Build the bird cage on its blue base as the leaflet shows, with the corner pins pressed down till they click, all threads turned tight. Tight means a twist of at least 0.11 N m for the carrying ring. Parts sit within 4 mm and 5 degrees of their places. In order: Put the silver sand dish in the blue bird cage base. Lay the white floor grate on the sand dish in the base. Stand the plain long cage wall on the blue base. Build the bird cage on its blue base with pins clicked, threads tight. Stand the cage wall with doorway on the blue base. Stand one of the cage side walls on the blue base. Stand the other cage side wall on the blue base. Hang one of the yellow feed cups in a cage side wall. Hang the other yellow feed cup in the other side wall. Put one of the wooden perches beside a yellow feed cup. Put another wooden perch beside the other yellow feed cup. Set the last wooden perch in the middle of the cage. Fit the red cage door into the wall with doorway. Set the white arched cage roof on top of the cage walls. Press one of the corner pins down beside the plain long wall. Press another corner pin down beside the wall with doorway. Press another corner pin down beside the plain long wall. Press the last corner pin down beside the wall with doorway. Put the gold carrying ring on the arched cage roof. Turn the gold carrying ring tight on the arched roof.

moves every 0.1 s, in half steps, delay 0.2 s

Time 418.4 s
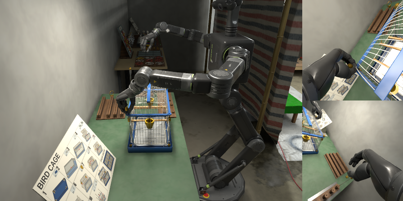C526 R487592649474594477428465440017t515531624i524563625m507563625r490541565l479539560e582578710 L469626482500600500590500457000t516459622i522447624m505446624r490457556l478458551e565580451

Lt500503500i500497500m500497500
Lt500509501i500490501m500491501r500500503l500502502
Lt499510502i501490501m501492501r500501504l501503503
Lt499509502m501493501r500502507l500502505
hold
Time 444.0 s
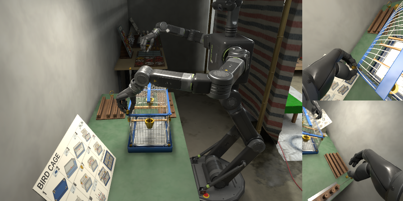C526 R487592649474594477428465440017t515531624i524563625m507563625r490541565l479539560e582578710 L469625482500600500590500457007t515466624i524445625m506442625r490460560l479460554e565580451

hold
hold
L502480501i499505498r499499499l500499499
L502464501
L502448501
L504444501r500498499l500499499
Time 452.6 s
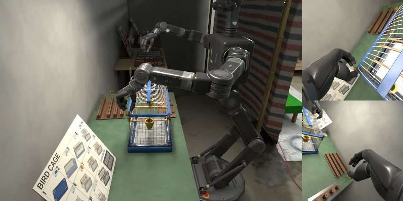C526 R487592649474594477428465440017t515531624i524563625m507563625r490541565l479539560e582578710 L469623482500600500590500457020t515471624i524435625m506436625r490460566l478461559e565580451

hold
hold
Lt500497500i500503500m500502500
Lt500495500i500505500m500505500
Li500505500
Lt500501500i500505500m500505500
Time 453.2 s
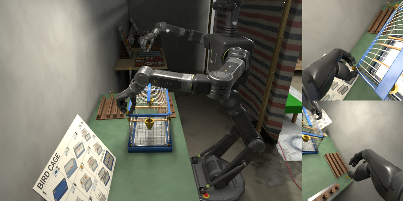C526 R487592649474594477428465440017t515531624i524563625m507563625r490541565l479539560e582578710 L469625482500600500590500457016t515469624i524438625m506438625r490460566l478461559e565581451

Li500505500m500505500
Li500505500m500501500
Li500505500m500499500
Li500505500
Lt500495499i499502499m500503499
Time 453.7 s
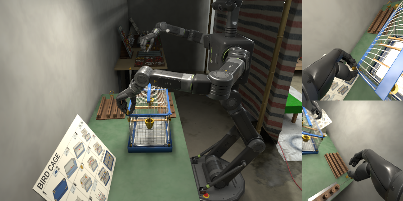C526 R487592649474594477428465440017t515531624i524563625m507563625r490541565l479539560e582578710 L469625482500600500590500457012t515470624i524445626m506441625r490460566l478461559e565581451

Lt501489497i499504498m500507498r500499498l501499498
Li499503498r500500497
L503494499t501489497i499504498l501499497
L503490499m499506497r500500497
Lr500500497l500500498
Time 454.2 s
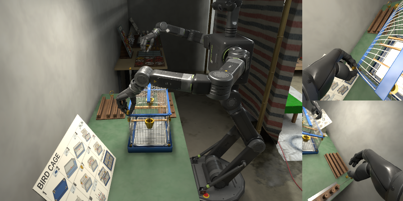C526 R487592649474594477428465440017t515531624i524563625m507563625r490541565l479539560e582578710 L469625482500600500590500457008t515468624i524447625m507442626r490460563l479460557e565581451

Lt501488496i499505498m499508496l500500498
Lt501486496m499509496r500500497l500500498
L502492501t501485495i498506498l500499498
Lt501484495m500510496r500499497l500499498
Li498506498m500511495l500499498
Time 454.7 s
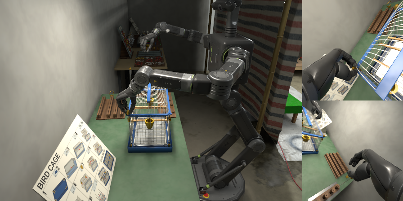C526 R487592649474594477428465440017t515531624i524563625m507563625r490541565l479539560e582578710 L469625482500600500590500457007t515467624i524448625m506442626r491460559l479460554e565581451

Ll500499498
Lt500484495r499499499
hold
L503484499e503488499
L503466499r500499499
L502442501
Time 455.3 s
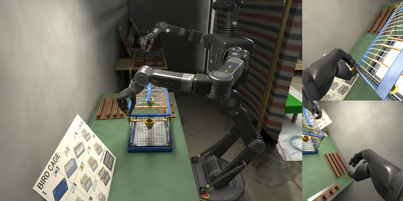C526 R487592649474594478428465440017t515531624i524563625m507563625r490541565l479539560e582578710 L469625482500600500590500457006t516467624i523448625m507443626r490459557l478458551e565581451

L504436501t501490497i499505499m499505498r500498499
L502426501t502491497i499506498m500503499
L499416502t500505502i501499501m500497503r500502510l501503509
L501410503t500501502i501499501m501499503
L502408501
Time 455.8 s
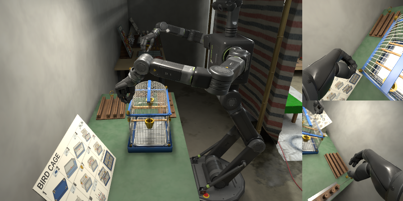C526 R487592649474594478428465440017t515531624i524563625m507563625r490541565l479539560e582578710 L469608482500600500590500457000t515459623i523450625m506450623r490458558l479459553e564575452

L502434501t500497501l500500502
L502474501t500498500i500501499m500501499
Lt501492497i499504498m499504497r500500499l500500499
Lt501487495i498507497m499507496r500500497l500500497
Lt501491497i499505499m499505498l501500497
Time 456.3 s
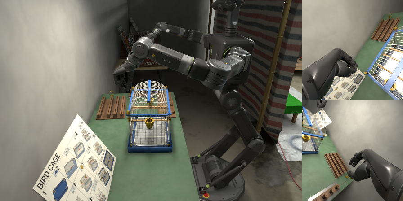C526 R487592649474594477428465440017t515531624i524563625m507563625r490541565l479539560e582578710 L469596482500600500590500457000t515459624i524450625m507449625r490460566l479461560e561571454

Lt500498500i499502500m500502500
Lt500501500i500499500m500498500
Lt500507500i500491500m500491500r500500501l500500501
Lt500512500i502485500m500485500r500500502l500500502
Lt500512500i500486499m500486500
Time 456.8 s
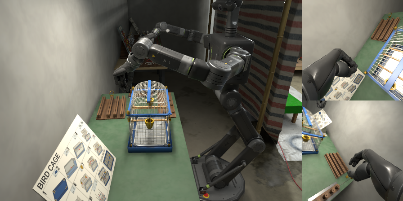C526 R487592649474594477428465440017t515531624i524563625m507563625r490541565l479539560e582578710 L469596482500600500590500457000t515460624i523449626m506448625r490460563l479461557e561571453

Li500490499r500500502
Li499495500m500496500l500500501
hold
hold
hold
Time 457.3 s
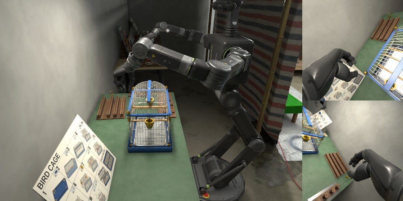C526 R487592649474594477428465440017t515531624i524563625m507563625r490541565l479539560e582578710 L469596482500600500590500457024t515472624i523434625m506433625r490460566l479461560e561571453

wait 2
L503512499
L503528499
L504538500
L504538500
L503536499
L503536499
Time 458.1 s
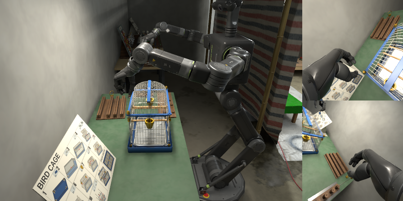C526 R487592649474594477428465440017t515531624i524563625m507563625r490541565l479539560e582578710 L469603482500600500590500457024t515472624i523434625m506433625r490460566l479461560e563574452

L503538499
L504538500
L505538498
L503536497
L503536499
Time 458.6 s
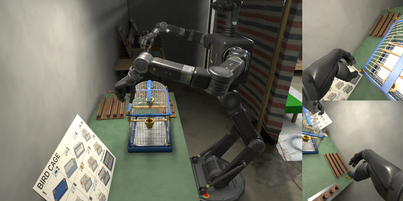C526 R487592649474594477428465440017t515531624i524563625m507563625r490541565l479539560e582578710 L469613482500600500590500457024t515472624i523434625m506433625r490460566l479461560e564578451

L503536499
L503538499
L504536500
L504522501
hold
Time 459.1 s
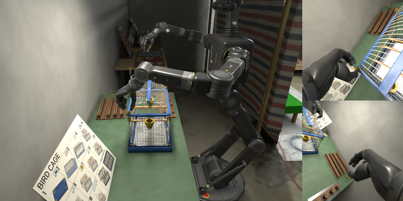C526 R487592649474594477428465440017t515531624i524563625m507563625r490541565l479539560e582578710 L469622481500600500590500457024t515472624i523434625m506433625r490460566l479461560e565581451

hold
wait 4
L503506499
L503512499e503500499
L503510499e505496498
L502502501
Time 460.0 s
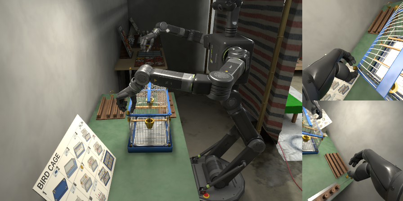C526 R487592649474594477428465440017t515531624i524563625m507563625r490541565l479539560e582578710 L469624481500600500590500457024t515472624i523434625m506433625r490460566l479461560e565582451

hold
hold
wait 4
Lt500497500i500502500m500502500
Lt500495500i500505500m500504500
hold
